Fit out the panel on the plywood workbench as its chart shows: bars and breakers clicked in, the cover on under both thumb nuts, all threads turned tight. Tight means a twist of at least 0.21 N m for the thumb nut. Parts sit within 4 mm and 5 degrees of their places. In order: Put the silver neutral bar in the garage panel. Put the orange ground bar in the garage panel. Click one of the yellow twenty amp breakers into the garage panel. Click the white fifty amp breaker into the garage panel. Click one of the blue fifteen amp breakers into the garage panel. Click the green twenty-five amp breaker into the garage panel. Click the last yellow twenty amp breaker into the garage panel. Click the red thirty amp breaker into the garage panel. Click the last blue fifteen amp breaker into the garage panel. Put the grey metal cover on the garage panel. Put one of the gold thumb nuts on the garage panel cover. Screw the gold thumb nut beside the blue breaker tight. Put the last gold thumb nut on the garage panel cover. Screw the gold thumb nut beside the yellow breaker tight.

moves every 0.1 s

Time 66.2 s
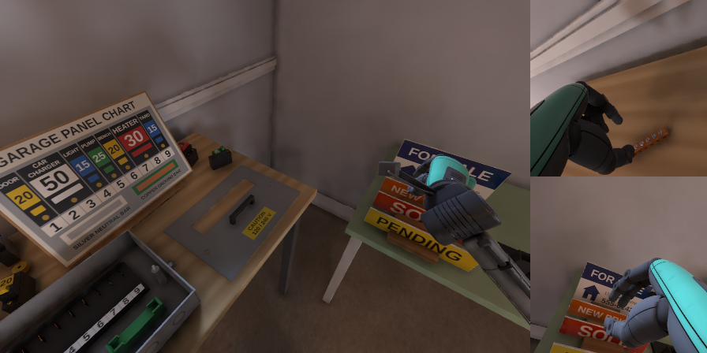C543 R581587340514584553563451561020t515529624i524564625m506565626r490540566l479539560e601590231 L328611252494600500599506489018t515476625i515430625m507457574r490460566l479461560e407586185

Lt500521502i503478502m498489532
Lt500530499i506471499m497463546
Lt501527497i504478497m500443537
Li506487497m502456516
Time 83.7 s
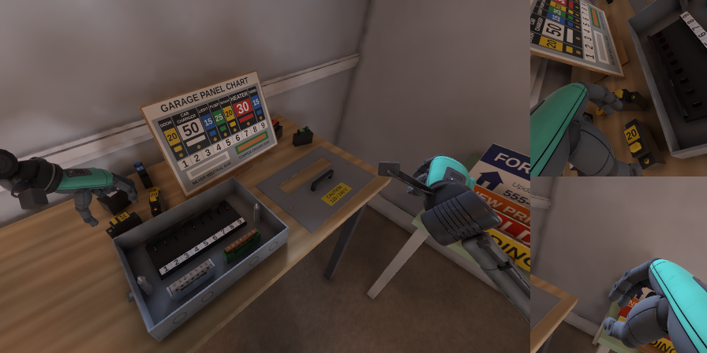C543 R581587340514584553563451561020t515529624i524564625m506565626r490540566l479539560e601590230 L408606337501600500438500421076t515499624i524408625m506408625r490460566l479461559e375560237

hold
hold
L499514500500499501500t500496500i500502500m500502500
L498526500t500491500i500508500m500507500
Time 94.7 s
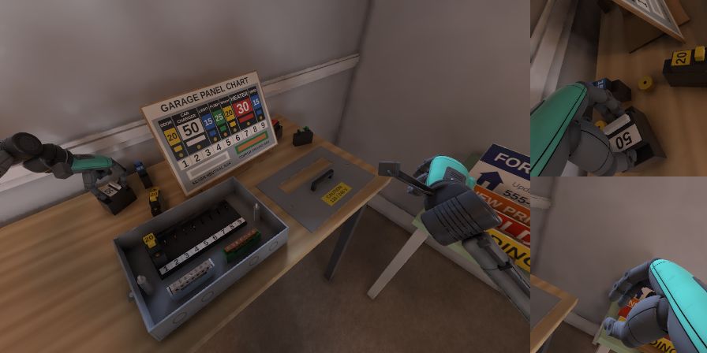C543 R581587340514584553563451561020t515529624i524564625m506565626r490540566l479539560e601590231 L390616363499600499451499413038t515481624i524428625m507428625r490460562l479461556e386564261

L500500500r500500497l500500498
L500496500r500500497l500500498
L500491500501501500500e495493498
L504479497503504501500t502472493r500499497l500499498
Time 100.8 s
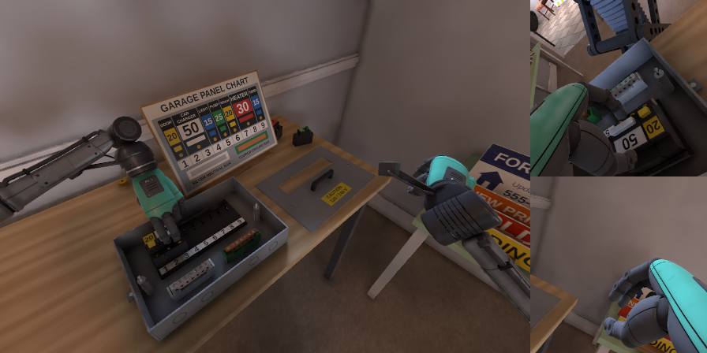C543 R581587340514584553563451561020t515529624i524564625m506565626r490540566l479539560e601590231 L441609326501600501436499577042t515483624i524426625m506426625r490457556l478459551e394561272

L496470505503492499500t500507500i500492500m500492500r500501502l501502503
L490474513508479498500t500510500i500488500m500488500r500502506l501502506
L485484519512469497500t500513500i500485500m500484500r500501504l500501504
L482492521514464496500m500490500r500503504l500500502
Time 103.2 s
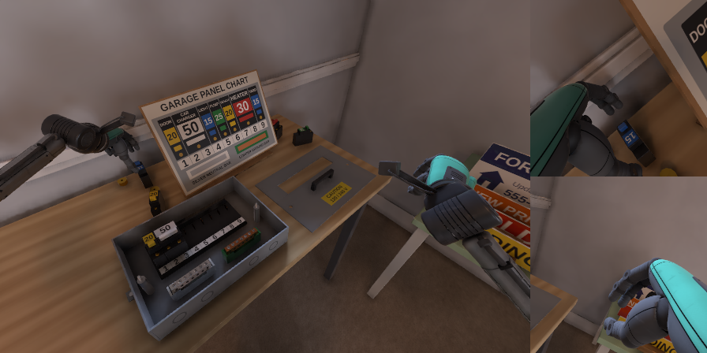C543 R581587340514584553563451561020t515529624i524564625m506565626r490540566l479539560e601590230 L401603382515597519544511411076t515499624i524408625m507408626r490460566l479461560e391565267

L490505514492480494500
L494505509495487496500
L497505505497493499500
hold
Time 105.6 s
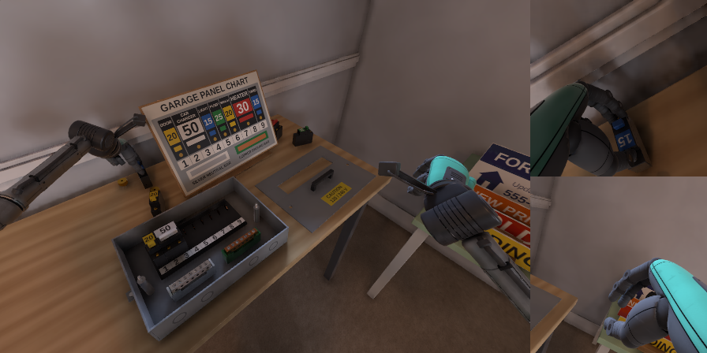C543 R581587340514584553563451561020t515529624i524564625m506565626r490540566l479539560e601590230 L398615387518597513561500421038t515481624i525428626m507428625r491460559l479460554e400565275

L500468501
L503456495502504501500
L509451487505512503500r499499499l500499498
L515459476509522506500
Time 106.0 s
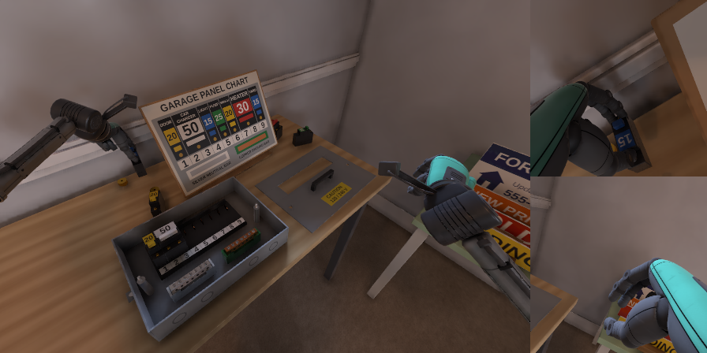C543 R581587340514584553563451561020t515529624i524564625m506565626r490540566l479539560e600590230 L399599385517597515556503417038t515481624i525428626m507428625r490459557l479459552e395562272

L520475467513531508500e460495455
L524489461515537510500r500499499
L526494459515539511500
L527495460514539512500
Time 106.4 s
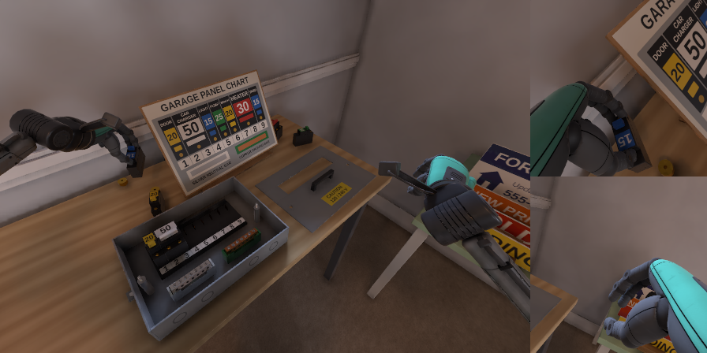C543 R581587340514584553563451561020t515529624i524564625m506565626r490540566l479539560e601590230 L408591372513595527511525404038t515481624i525428626m507428625r490458556l478459551e381560254

L526496462513539513500
L526498464511538514500
L525499466510538516500
L525501467508538518500
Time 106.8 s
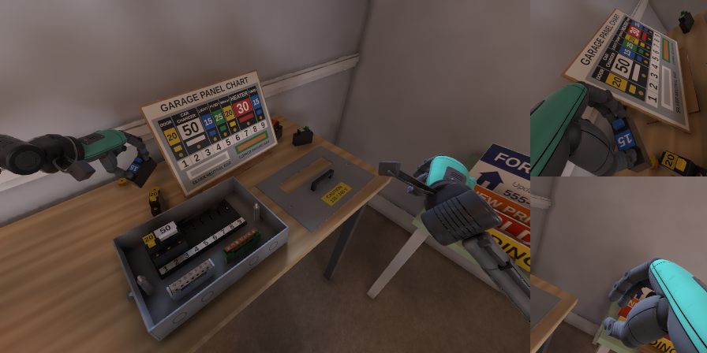C543 R581587340514584553563451561020t515529624i524564625m506565626r490540566l479539560e601590230 L418590358510593536457536417038t515481624i525428626m507428625r490458556l478459551e374553242

L524501469506538518500
L524501472503539518500
L524500475501539518500
L524500478498539518500
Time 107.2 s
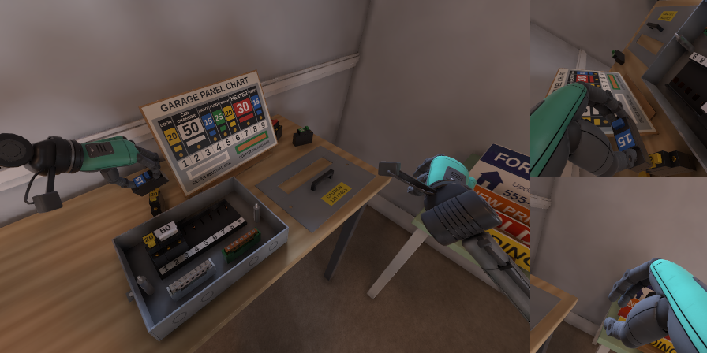C543 R581587340514584553563451561020t515529624i524564625m506565626r490540566l479539560e601590231 L428590346505593537414523454038t515481624i525428626m507428625r490458556l478459551e374553242

L524500480494539518500
L524501483491539517500
L523501486488538515500e524505547
L523501489485538513500e530501552
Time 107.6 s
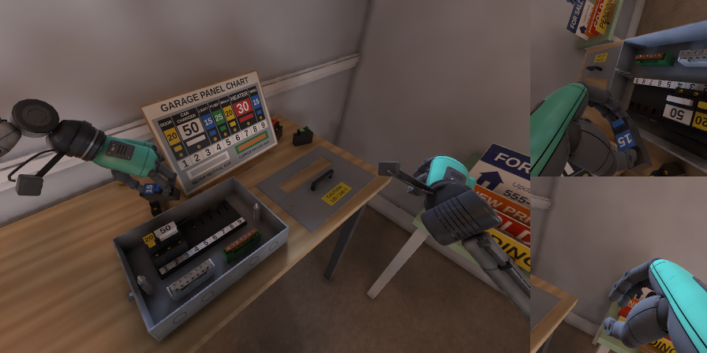C543 R581587340514584553563451561020t515529624i524564625m506565626r490540566l479539560e601590231 L437590339500597526400499503038t515481624i525428626m507427625r490458556l478459551e380556255

L523501491483538512500
L523503493480537510500
L523503495478536509500e549490553
L522507496478534508500e549481548
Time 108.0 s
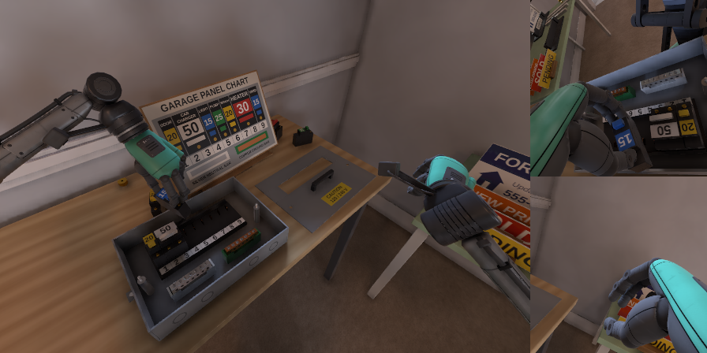C543 R581587340514584553563451561020t515529624i524564625m506565626r490540566l479539560e601590230 L445591335493600502415493553038t515481624i525428626m507427625r490458556l478459551e396556276

L520514496481531508500e547477540
L514524497486523506500e537483526
L507533498e521493513
L501534499498503501500e508501504
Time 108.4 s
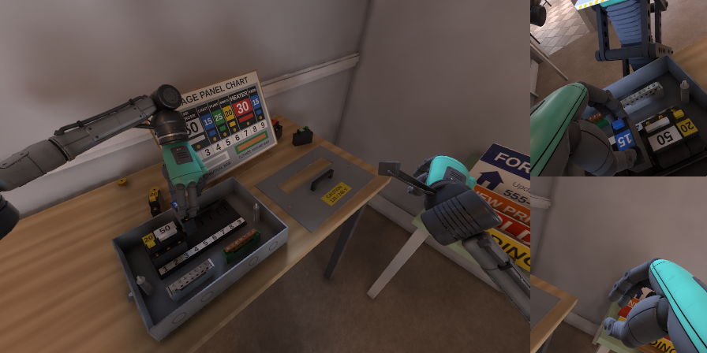C543 R581587340514584553563451561020t515529624i524564625m506565626r490540566l479539560e600590230 L451599333483597485437501578038t515481624i525428626m507427625r490458556l478459551e410550288

L499527499
L500516500
L500507500
hold
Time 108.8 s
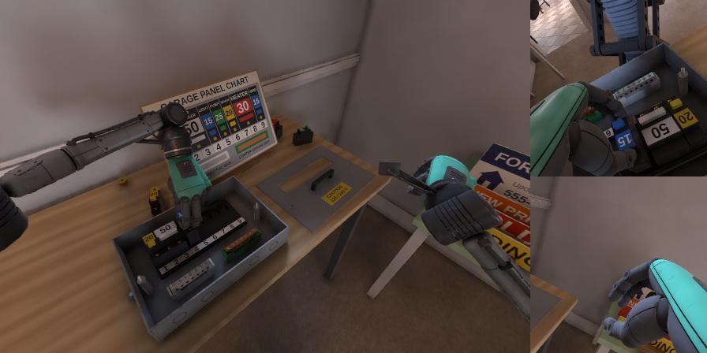C543 R581587340514584553563451561020t515529624i524564625m506565626r490540566l479539560e601590230 L451607333483597485437501578038t515481624i525428626m507427625r490458556l478459551e412551288

hold
hold
L497501499500498499500t504468491i497517496m499516495r500499500
L494502498500496499500t504466489i497518495m499517494
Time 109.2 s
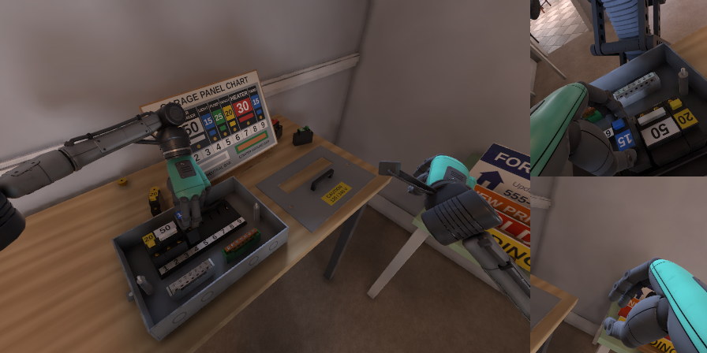C543 R581587340514584553563451561020t515529624i524564625m506565626r490540566l479539560e600590230 L450607332484598485436501577038t515481624i524428626m507428625r490457556l478459551e411551287

L495504498
L497505499
L500507499t503467490m499516495
L501508500
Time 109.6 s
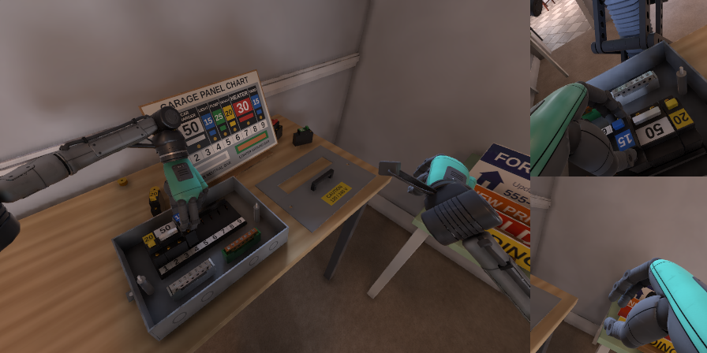C543 R581587340514584553563451561020t515529624i524564625m506565626r490540566l479539560e601590230 L449609332484598485434501575038t516481624i524428626m506428625r490457556l478459551e409552286

L501509500t503469491i498516496m499515495
L500510500t503471491m499514495
L499513500t503472492i499515496
L500516500m500513496
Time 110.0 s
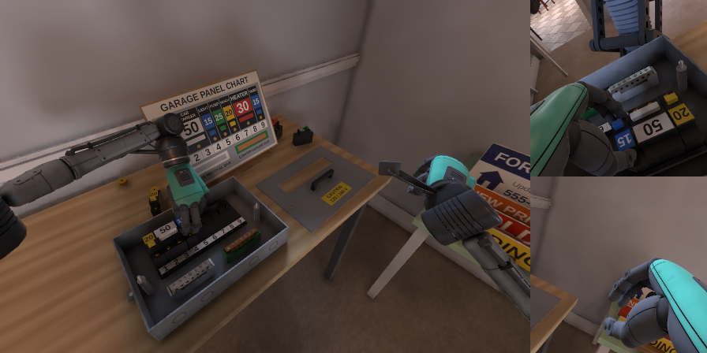C543 R581587340514584553563451561020t515529624i524564625m506565626r490540566l479539560e601590231 L449612332484598485434501575038t516481624i524428625m506428625r490457556l478459551e410554287

L500517500
L499521500t502469491i498516496m499515495
L498521500t502464488i498518495m499517494
Lt502461487i497519495m499518494
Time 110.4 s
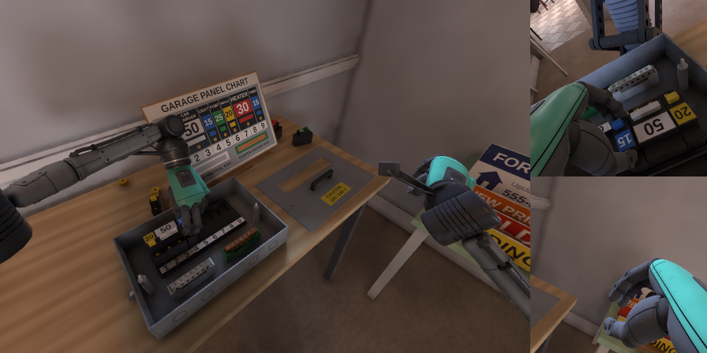C543 R581587340514584553563451561020t515529624i524564625m506565626r490540566l479539560e600590232 L449613333485598486435501576038t517482624i525429625m507429624r490457556l478459551e411555288

hold
L498519500t502461487
L498512500
L498505500
L498500500
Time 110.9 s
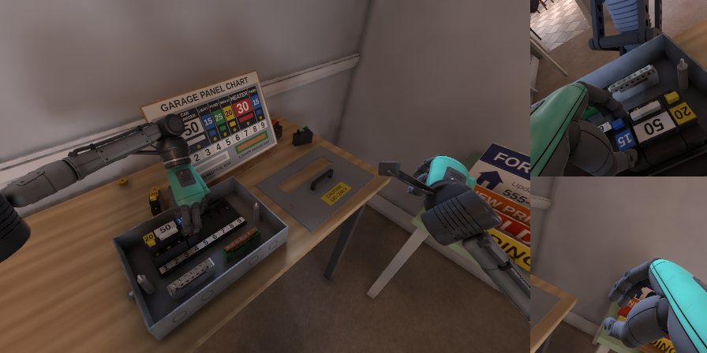C543 R581587340514584553563451561020t515529624i524564625m506565626r490540566l479539560e600590231 L449612333484598485435501576038t516481624i524429625m507429624r490457556l478459551e411554287

L498496500
L499495500
Lt503465489i498519495
Lt503468490i498518495m498517494
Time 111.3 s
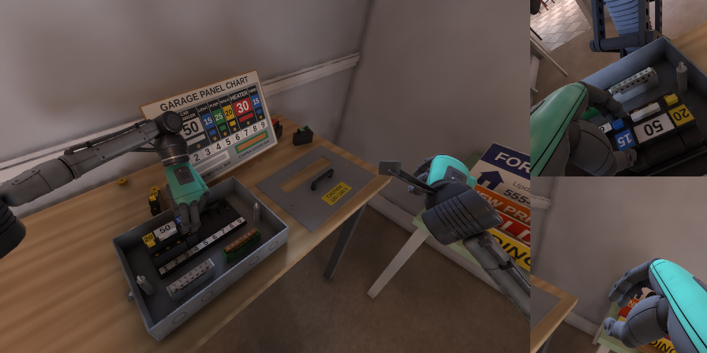C543 R581587340514584553563451561020t515529624i524564625m506565626r490540566l479539560e601590231 L449611332484598485434501575038t515481624i524428625m507428625r490457556l478459551e410554286

Lt503470491i498516495m498516494
Lt503471492i498515496m499515495
L500500500t503472493m500514495
L500499500m500515495
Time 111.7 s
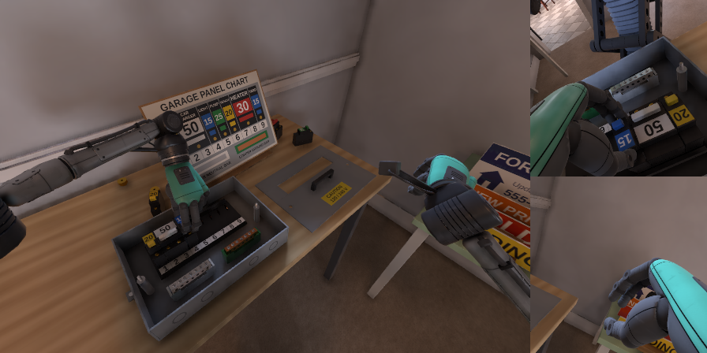C543 R581587340514584553563451561020t515529624i524564625m506565626r490540566l479539560e601590230 L449611332484598485434501575038t516481624i523428625m506428625r490457556l478459551e410554286

L500498500t503471492
hold
Lt503469491i499516496
Lt503466490i499517496m499516494
Lt503465489m499517494
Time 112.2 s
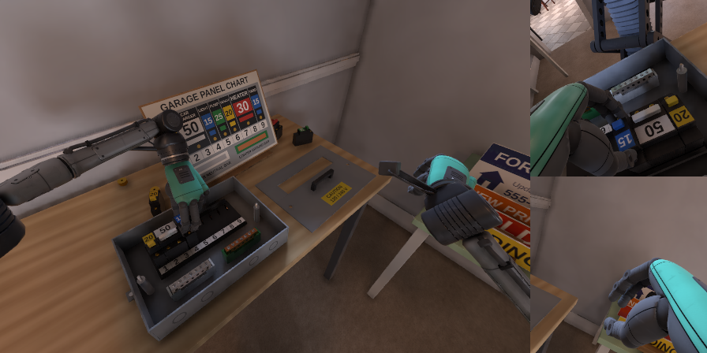C543 R581587340514584553563451561020t515529624i524564625m506565626r490540566l479539560e601590230 L449610332484598485434501575038t516481624i524428625m506428625r490457556l478459551e410554286

hold
L500501499500502503500t503466490e502494503
L500502499500504506500
L501503499500504506500t503468490m500516494
L501504499t503469491i498516496m500515495
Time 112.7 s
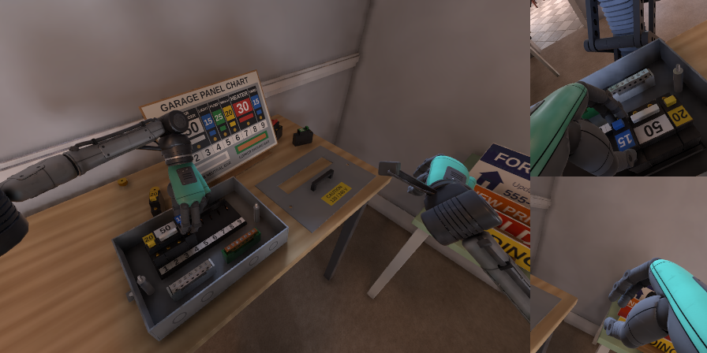C543 R581587340514584553563451561020t515529624i524564625m506565626r490540566l479539560e600590231 L449610332478597486437498578038t516481624i524428625m506428625r490457556l478459551e412552288

L499504500t503470492i498515496
L498504500t503471492
L498504500m499514495
hold
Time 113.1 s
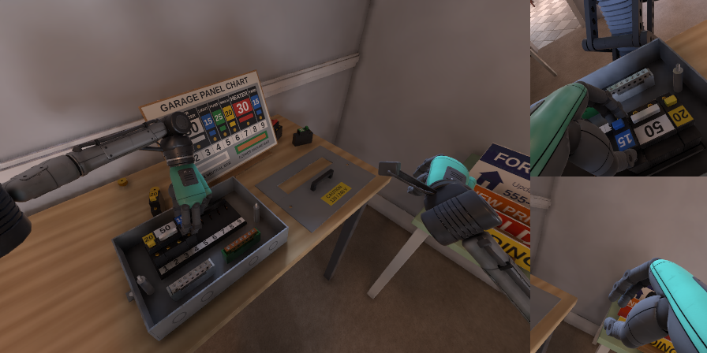C543 R581587340514584553563451561020t515529624i524564625m506565626r490540566l479539560e600590231 L449611332478596486438497578038t516481624i524428625m506428625r490457556l478459551e412553288

hold
Lt503469491i498517496m500516495
Lt503467490i498518495m500517494
Lt501483496i499509498m500509497
Lt500501500i501500500m499500500
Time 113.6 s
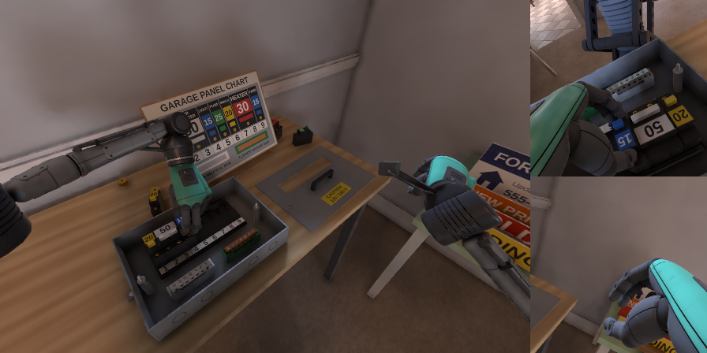C543 R581587340514584553563451561020t515529624i524564625m506565626r490540566l479539560e600590231 L449611332478596486438497578039t516481624i523427626m506428625r490457556l478459551e412553288

Li500499500m499499500
Lt500502500i500499500m500499500
Lt500502500i500499500m500499500
Lt500503500i500498500m500498500
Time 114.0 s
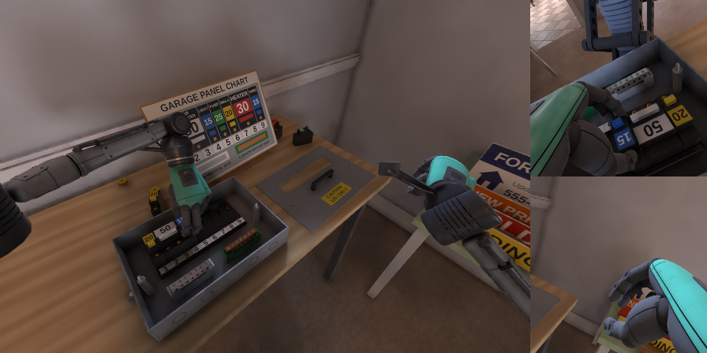C543 R581587340514584553563451561020t515529624i524564625m506565626r490540566l479539560e600590231 L449611332477596485438497578044t516484624i524424626m506424625r490457556l478459551e412553288

Lt500507500i500493500m500492500r500501502l500500502
Li500491499m500490500r500502506l500501503
L500502500r500501505l501502506
Li500498500m500498500
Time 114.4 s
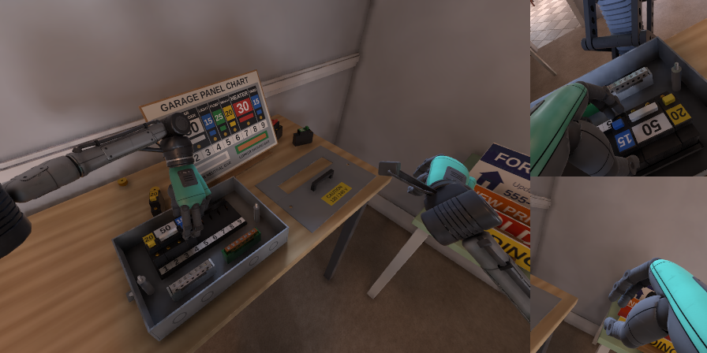C543 R581587340514584553563451561020t515529624i524564625m506565626r490540566l479539560e601590230 L449612332477596485437497578060t515490624i524415625m506415625r490459561l479460556e412553288

Li500501500m500501500r500500502l500500503
Lr500500502l500500502
L500501500501500498500i500501500m500502500r500500502l500500502
L499500500502499495500r500500502
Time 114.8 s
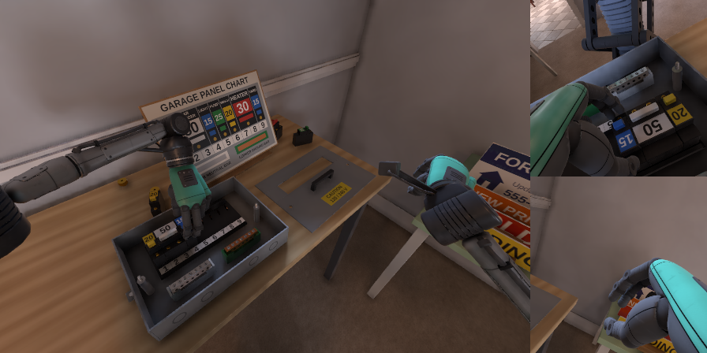C543 R581587340514584553563451561020t515529624i524564625m506565626r490540566l479539560e600590230 L449612332479597486438498578059t515490624i524417625m506416625r490459564l479461559e412553287

L498499499504499493500
L499498499506499492500r500501501
L499498499506499491500r500501501
L498498499506499490500
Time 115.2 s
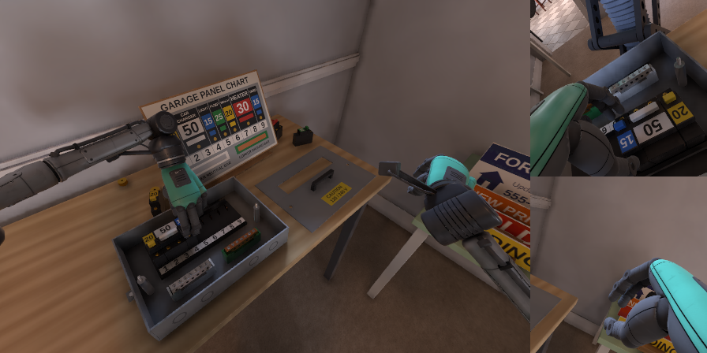C543 R581587340514584553563451561020t515529624i524564625m506565626r490540566l479539560e601590231 L449611332490599493436499577058t515490624i524417625m506417625r490460565l479461559e406553284

L498499499506499490500
L498499499505499492500
L499500500504499494500
hold
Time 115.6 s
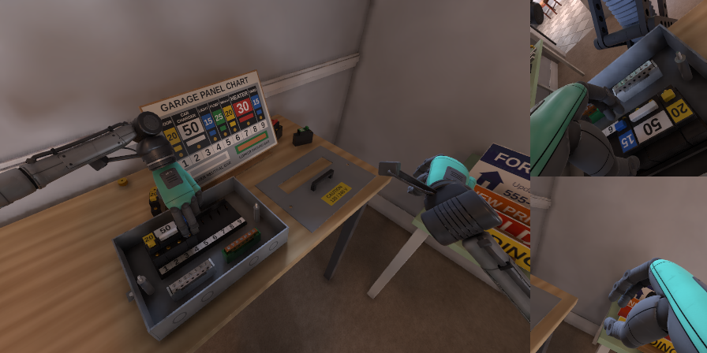C543 R581587340514584553563451561020t515529624i524564625m506565626r490540566l479539560e601590230 L449610332501600500435500576058t515490624i524417625m506417625r490460566l479461559e400554280

L500501500
hold
hold
L500506499500501500500t500494500i500506500m500505500
L500510499t500488500i500511500m500511500
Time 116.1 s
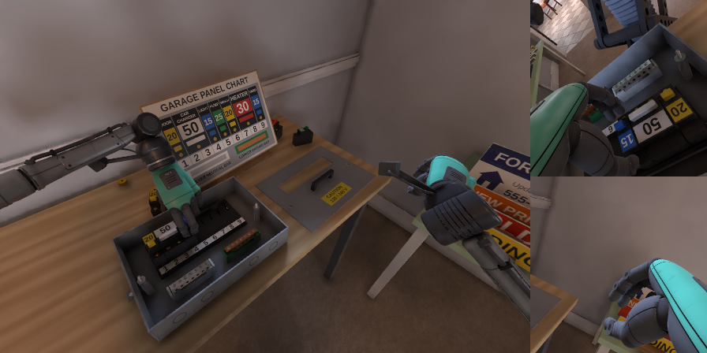C543 R581587340514584553563451561020t515529624i524564625m506565626r490540566l479539560e601590231 L449611332501600500436500577052t516487624i524420625m506420625r490460566l479460559e400554280

L500509499t499488500i500512500m500512500
L501504500t500497500i500501500m500501500
Lt501486497i499504499m500504498r500500499l500500499
Lt503471492i499511497m500511496r500500497l500500497
